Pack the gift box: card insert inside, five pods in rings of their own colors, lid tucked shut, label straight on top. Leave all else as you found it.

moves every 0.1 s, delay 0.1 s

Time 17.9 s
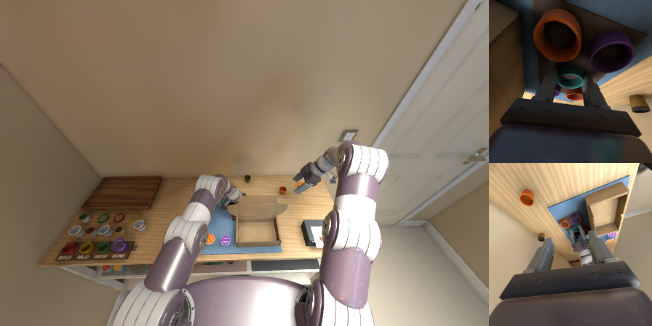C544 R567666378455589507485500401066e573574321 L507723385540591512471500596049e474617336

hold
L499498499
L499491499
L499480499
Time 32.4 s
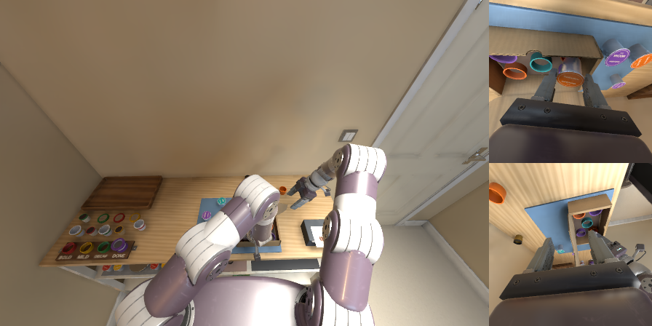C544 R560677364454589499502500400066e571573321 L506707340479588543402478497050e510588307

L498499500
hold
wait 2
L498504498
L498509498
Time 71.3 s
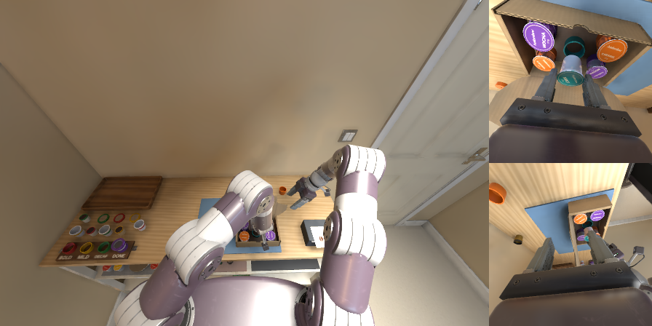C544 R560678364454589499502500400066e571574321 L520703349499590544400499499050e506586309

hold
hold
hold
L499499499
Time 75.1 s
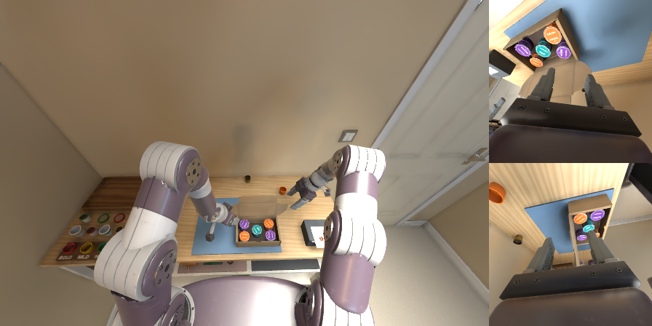C544 R560678364454589499502500400066e572574321 L488678345526590536419500558058e468559305

L487492505500515500500
L487493506500515500500
L489495508500515500500
L491496509500516500500
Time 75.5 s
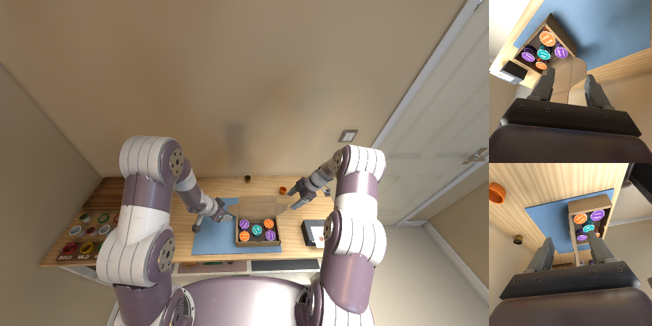C544 R560678364454589499502500400066e572574321 L481674347534589530433500575058e460557307

L492497511501517500500
L493498513501519500500
L494498515500521499500
L494499517500523499500
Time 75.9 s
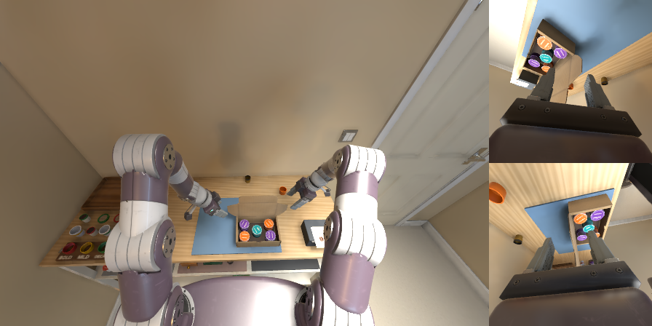C544 R560678364455589499502500400066e572574321 L478673352540589521455500589058e455559311

L497502518501524500500
L503506518501523500500
L509507513500517500500
L513507506500509500500
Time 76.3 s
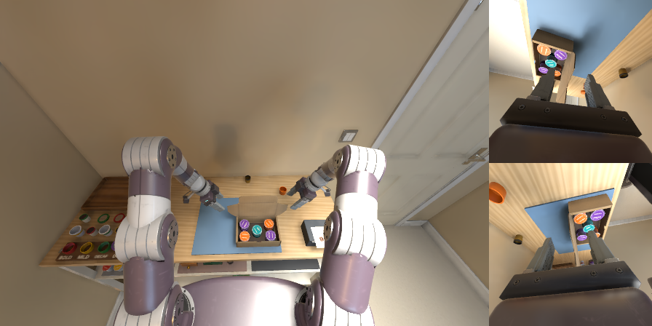C544 R560678364455589499502500400066e572574321 L477674361546589505489500599058e453566319

L512505501501503500500
hold
hold
hold
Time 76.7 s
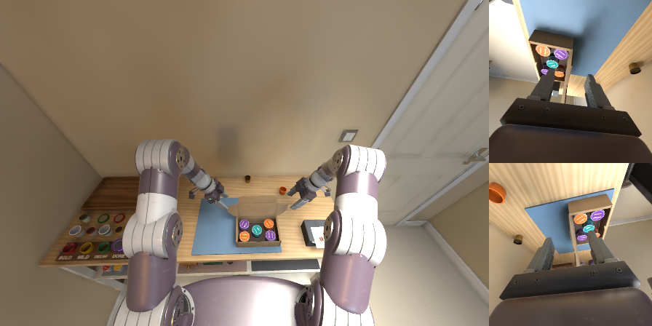C544 R560678364454589499502500400066e572574320 L481677362545589501497500600058e455569321

hold
hold
hold
R499499500 L499499500
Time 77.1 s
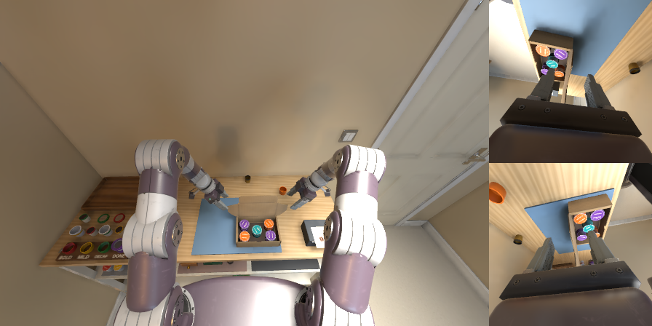C544 R560678364455589499502500400066e572574321 L481677362546589501497500600058e455569321

R497499501 L498499501 B498498500
R496499502 L497500502 B496497501
R497499502 L497499502 B495496501
R496499503 L496498504 B495494501
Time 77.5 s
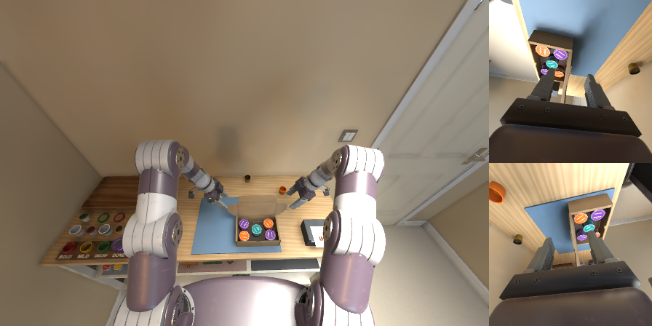C544 R559678365455589499502500400066e571574321 L480677363546589501497500600058e455569321

R494499505 L494499506 B493493501
R493499507 L494500507 B492492501
R493499507 L493499508 B491492501
R492499507 L492499508500501500500 B491491501
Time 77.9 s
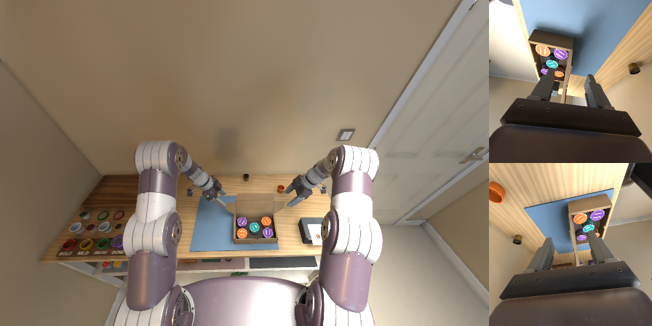C544 R556678368455589499502500400066e569575322 L478677367546589501497500600058e453571323

R491499507500501500500 L491499509 B490490501
R491499509 L491499510 B489490502
R491499509 L492499510 B489490502
R490498509 L491499510 B489489501
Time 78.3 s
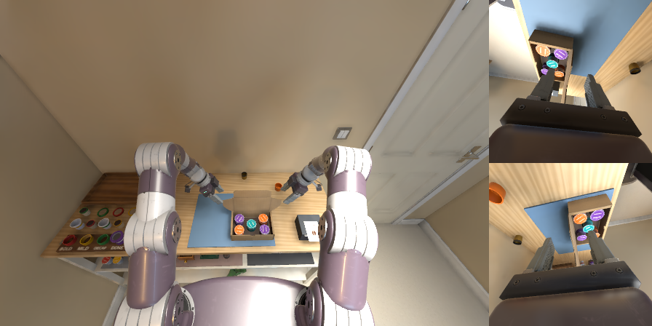C544 R553678372455589499501499400066e567577324 L474677371546589501498500600058e451574325

R491499509 L490500510 B488489501
R491500509 L491499511 B488489502
R491499509501501501500 L491499510501501500500 B489489502
R491499509 L491499509 B489489501
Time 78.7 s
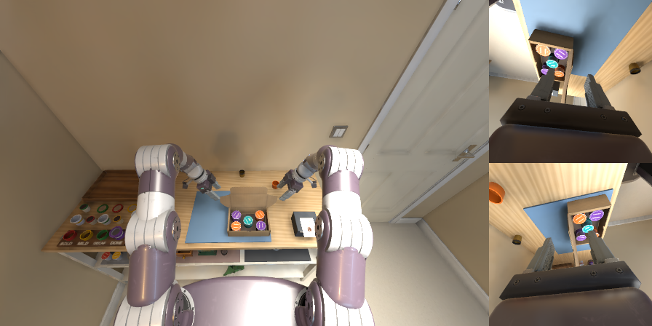C544 R549678377455589499501500400066e564579327 L470677377546589501498500600058e448577327

R491499509 L492500509 B490490501
R492498508 L492499508 B491491502
R492499507 L492499508 B491491502
R493499506 L493499508 B491492501
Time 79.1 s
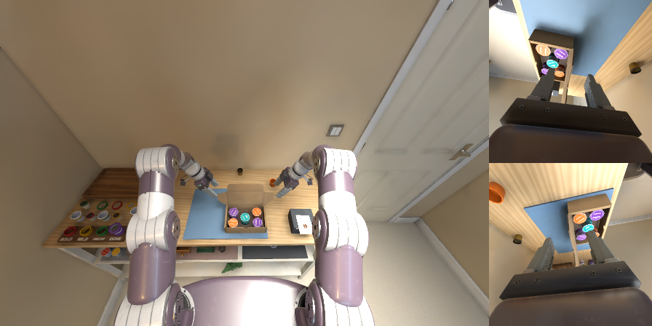C544 R545678381454589500500500400066e562582328 L466677381546589501499500600058e446580328

R495499505 L495499506 B493493501
R495499504 L496499504 B494494501
R496499503 L496499504 B495495500
R497499503 L496500503 B496497500
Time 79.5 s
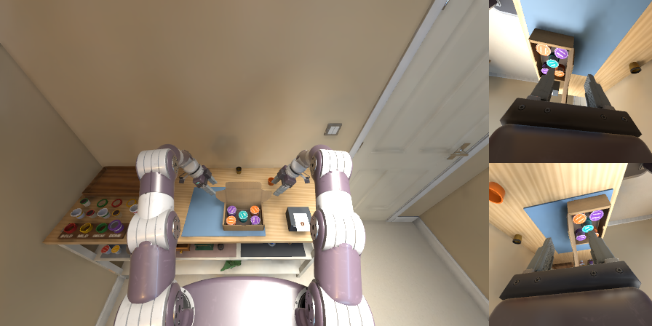C544 R543678383454589500500500400066e561584329 L464676384546589501499500600058e445583329

R498499501 L498500501500501500500 B498498500
hold
R499499499 L499499499
hold
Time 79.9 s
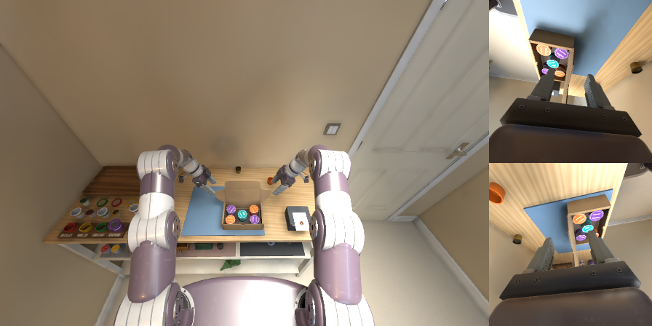C544 R542678384454589500500500400066e561584329 L464677385546589500500500600058e445584330

hold
hold
R496496499500500506495 L502507500500500500495
R491493499500500514500 L504515501500501500500
